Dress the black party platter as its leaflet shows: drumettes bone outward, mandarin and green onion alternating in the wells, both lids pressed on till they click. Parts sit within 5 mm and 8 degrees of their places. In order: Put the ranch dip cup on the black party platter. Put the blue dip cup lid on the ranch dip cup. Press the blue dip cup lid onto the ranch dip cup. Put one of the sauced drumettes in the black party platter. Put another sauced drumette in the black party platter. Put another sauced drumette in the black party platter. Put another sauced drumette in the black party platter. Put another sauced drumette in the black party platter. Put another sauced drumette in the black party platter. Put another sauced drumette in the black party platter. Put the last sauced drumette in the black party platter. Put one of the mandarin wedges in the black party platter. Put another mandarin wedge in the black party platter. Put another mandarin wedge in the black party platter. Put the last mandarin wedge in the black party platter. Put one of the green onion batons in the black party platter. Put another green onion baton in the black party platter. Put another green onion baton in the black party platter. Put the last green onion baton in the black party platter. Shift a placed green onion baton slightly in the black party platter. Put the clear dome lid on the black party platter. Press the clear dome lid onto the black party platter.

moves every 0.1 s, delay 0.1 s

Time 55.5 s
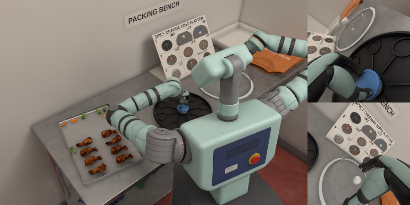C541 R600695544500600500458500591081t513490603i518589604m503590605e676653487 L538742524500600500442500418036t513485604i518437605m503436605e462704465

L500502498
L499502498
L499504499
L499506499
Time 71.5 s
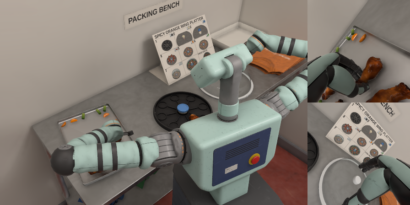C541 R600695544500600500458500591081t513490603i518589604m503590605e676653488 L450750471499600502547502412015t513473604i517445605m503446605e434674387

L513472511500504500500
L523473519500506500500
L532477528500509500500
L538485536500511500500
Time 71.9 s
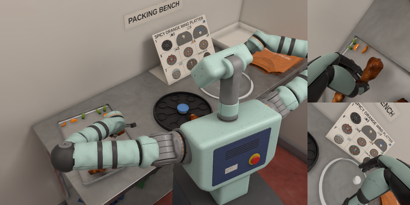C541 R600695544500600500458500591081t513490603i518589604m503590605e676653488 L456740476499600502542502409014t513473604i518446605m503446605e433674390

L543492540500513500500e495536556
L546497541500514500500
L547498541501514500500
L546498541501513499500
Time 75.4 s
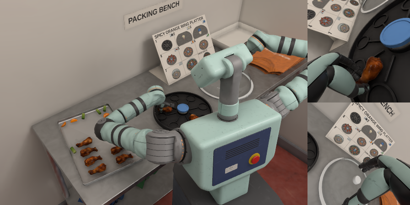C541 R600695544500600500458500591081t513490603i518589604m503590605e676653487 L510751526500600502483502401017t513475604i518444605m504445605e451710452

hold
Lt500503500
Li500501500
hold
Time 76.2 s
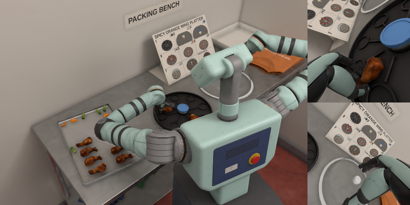C541 R600695544500600500458500591081t513490603i518589604m503590605e676653487 L510750526500600502483502401020t513476604i518443605m504443605e451710452

hold
L499493499
L498485498t500505501i500497500m500498500
L491476493500499500500t500505501m500497500
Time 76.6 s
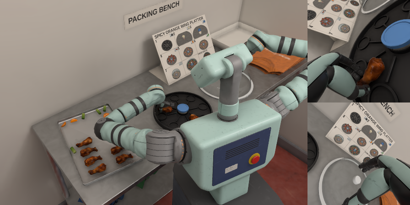C541 R600695544500600500458500591081t513490603i518589604m503590605e676653487 L510749526500600502483502401022t513478604i518443605m504443605e451709452

L481470487500497500500i500497500m500497500
L467473479500494500500t500502500i500498500m500498500
L454480471500492500500
L446489465499491500500
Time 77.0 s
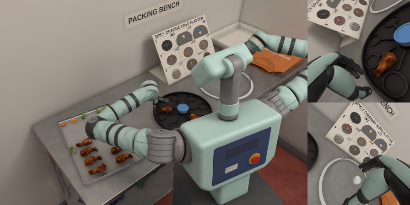C541 R600695544500600500458500591081t513490603i518589604m503590605e676653487 L502739521500600502488502401029t513482605i518440605m504440605e444702446

L442496463499490500500m500499500
L441499463500490500500
L441499462500490500500
L440499462499490500500
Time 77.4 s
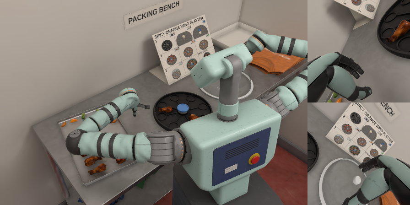C541 R600695544500600500458500591081t513490603i518589604m503590605e676653487 L474736504500600503504503400030t513482604i518439605m504439605e433694422

L440499462499489500500
L441499463499489500500
L442499463499490500500
L442499463500490500500
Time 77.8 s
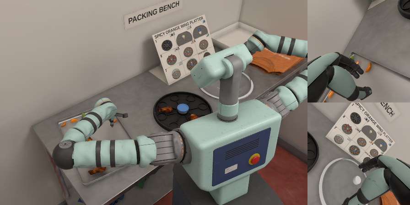C541 R600695544500600500458500591081t513490603i518589604m503590605e676653487 L447737488500600502520502402030t513482604i518439605m504439605e432680397

L443499463500490501500
L448502466499491501500
L455505471500492500500
L467506480500494500500
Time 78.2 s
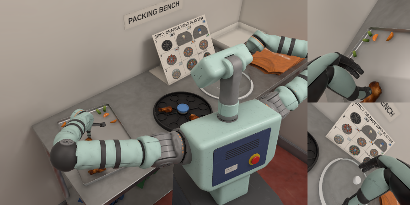C541 R600695544500600500458500591081t513490603i518589604m503590605e676653488 L426737474499600502532502405030t513482604i518439605m504439605e437664384

L481505487500496501500
L492503493
hold
hold
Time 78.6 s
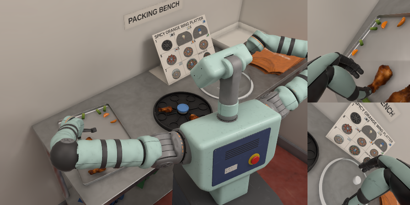C541 R600695544500600500458500591081t513490603i518589604m503590605e676653488 L415740468499600502538502407030t513482604i518439605m504439605e438662382

hold
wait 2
L502498500
hold
hold
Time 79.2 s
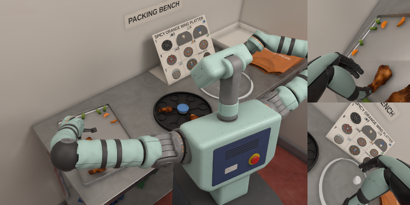C541 R600695544500600500458500591081t513490603i518589604m503590605e676653488 L416740468499600502538502407030t513482604i518439605m504439605e438662382

hold
L501507500
L501515500
L500518499
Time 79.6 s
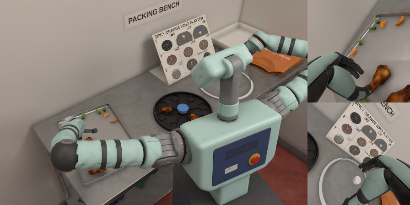C541 R600695544500600500458500591081t513490603i518589604m503590605e676653488 L416742469499600502538502407030t513482604i518439605m504439605e438663383

L500518499
L501514499
L501509499t500497500i500503500m500503500
L501504499500499500500t500492500i500509500m500508500
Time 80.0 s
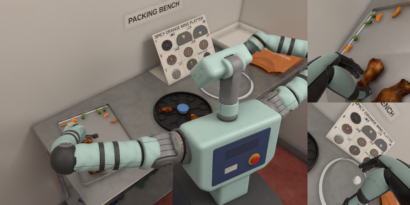C541 R600695544500600500458500591081t513490603i518589604m503590605e676653488 L416750469499600502538502407030t513482604i518439605m504439605e436668384

Lt500488500i500512500m500512500
L501498500500500500500t500496499i500502499m500501499
Lt501493498i500504498m500500499
Lt501490497i499506498m500499499
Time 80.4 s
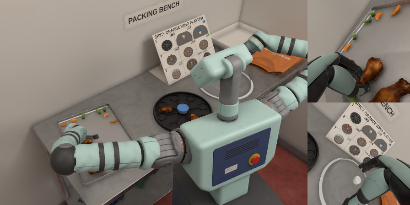C541 R600695544500600500458500591081t513490603i518589604m503590605e676653488 L416751469499600502538502408017t512476605i518446606m504446605e436669384

Li499506498m500502499
Li499508498
Lt502491497m500504499
Li500508498
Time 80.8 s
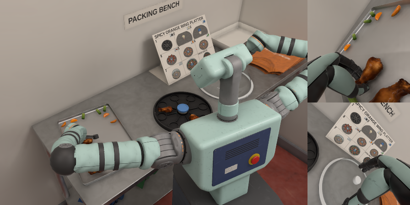C541 R600695544500600500458500591081t513490603i518589604m503590605e676653488 L416751469499600502538502408015t512474604i517446605m504446604e436669384

hold
Lt501490497i500509497
L501494499
L502487500
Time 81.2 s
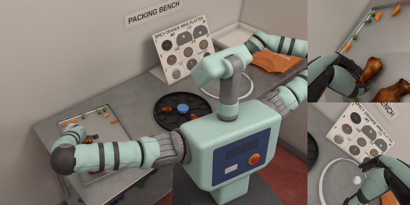C541 R600695544500600500458500591081t513490603i518589604m503590605e676653488 L416751469499600502538502408014t513474604i518446605m504447604e436669384

L507477504500503500500
L516471510500506500500
L528472519500510500500
L537477527500513500500
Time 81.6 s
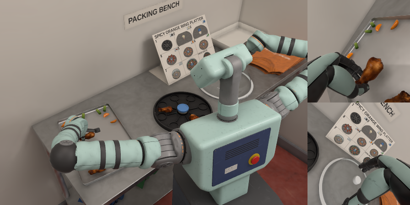C541 R600695544500600500458500591081t513490603i518589604m503590605e676653488 L421741472499600502532502405014t512474604i518447605m504447604e437665383

L545486533500516500500
L550494536500518499500e488529527
Re501502501 L551497537500519499500e488533533
L552498538500519500500e491534540
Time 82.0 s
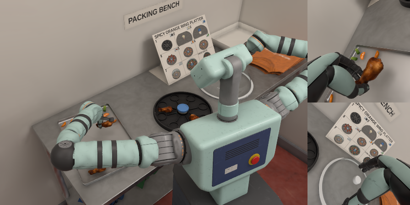C541 R600695544500600500458500591081t513490603i518589604m503590605e676654488 L441736487500600501508501400014t512474604i518447605m504447604e433673390

L552498537501519500500e495534545
L552498537501518500500e499532548
L552499537501518500500e504528552
L552498537500519499500
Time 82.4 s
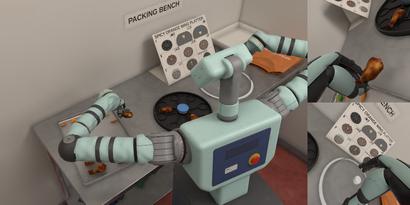C541 R600695544500600500458500591081t513490603i518589604m503590605e676654488 L461736502500600501483501402014t512474604i518447605m504447604e431688410

L552498537500519499500
L552498537501519500500
L551498537501518500500
L551498537501518499500
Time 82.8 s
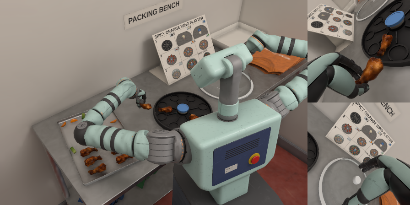C541 R600695544500600500458500591081t513490603i518589604m503590605e676653488 L484736519500600501455501411014t512474604i518447605m504447604e437696434

L551499537501518499500
L550500536501518500500
L545503532501516500500
L537506526501513499500
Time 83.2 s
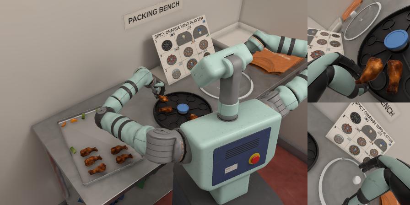C541 R600695544500600500458500591081t513490603i518589604m503590605e676653488 L510737537501600500429501430014t512474604i518447605m504447604e452699457

L525506518501509499500
L513505510502505500500
L504502504
hold
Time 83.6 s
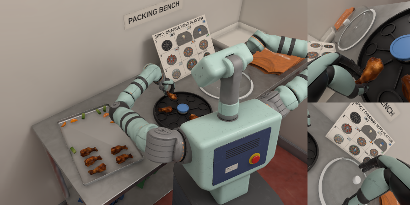C541 R600695544500600500458500591081t513490603i518589604m503590605e676653487 L520740545501600501421501439014t512474604i518447605m504447604e465701468

hold
hold
L500499499t502490498i499507498
hold
L500502499500501500500
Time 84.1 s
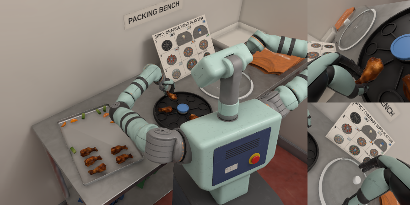C541 R600695544500600500458500591081t513490603i518589604m503590605e676653487 L520740545501600501421502439014t512474604i518447605m504447604e465702468

L500510499500503500500
L500516499500503499500
L500517499500502499500
L499516499500502500500
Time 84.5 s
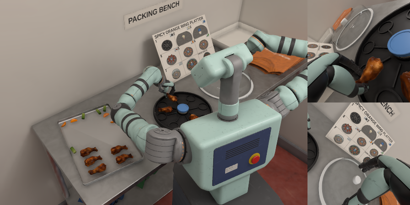C541 R600695544500600500458500591081t513490603i518589604m503590605e676653487 L520744545502600501419502441014t513474604i517446605m504447604e467704468

L500512498
L500507498t501495499i500504499m500501500
Lt499500500i500501500m500501500
Lt500501500i500499500m500499500
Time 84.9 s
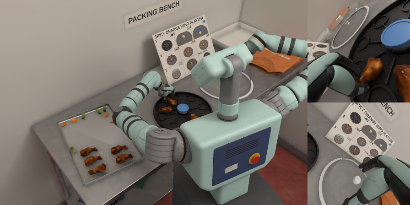C541 R600695544500600500458500591081t513490603i518589604m503590605e676653487 L520751545502600501418502443015t513474604i517446605m504447604e468708467

Lt500501500i500498500m500498500
Lt500502500i500498500m500497500
Li500498500m500497500
Lm500499500
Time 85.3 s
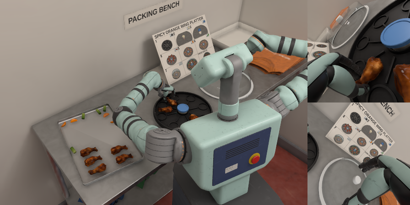C541 R600695544500600500458500591081t513490603i518589604m503590605e676653487 L520751545502600501418502443019t512476605i517444605m504445605e468708467

Lt500502500
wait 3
Lt501502500
hold
hold
Lt501502500
hold
L498498498t500503500
hold
hold
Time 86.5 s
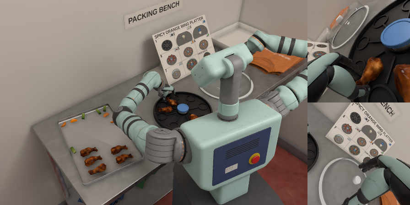C541 R600695544500600500458500591081t513490603i518589604m503590605e676653487 L520750545501600501418502443022t513478604i517443605m504444605e468708467

L499499498
hold
L499498498
L499493498t500503501
L498487497500499500500t500506501i500497500m500496500
